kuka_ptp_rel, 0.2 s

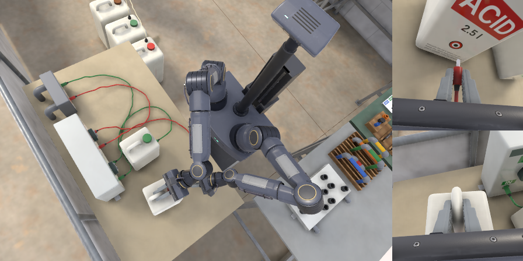R joints -41 56 10 70 102 -60 91, 598 139 220, 77 -11 -63, -14 -99 -1, 16. L joints 58 40 51 136 3 -21 148, 447 162 68, 68 -44 -59, -13 -86 50, 13. Torso joints 523. Base. Camera 650 204 1238, -31 -19 -93, -80 58 15

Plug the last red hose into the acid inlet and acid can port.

R: PTP_REL {A1 -0.07, A2 0.16, A3 0.04, A4 -0.27, A5 0.07, A6 -0.10, A7 -0.10}
R: GRIP(0.4)
L: PTP_REL {A1 0.22, A2 -0.07, A3 0.08, A4 -0.27, A5 -0.07, A6 0.43, A7 -0.01}
L: GRIP(0.0)
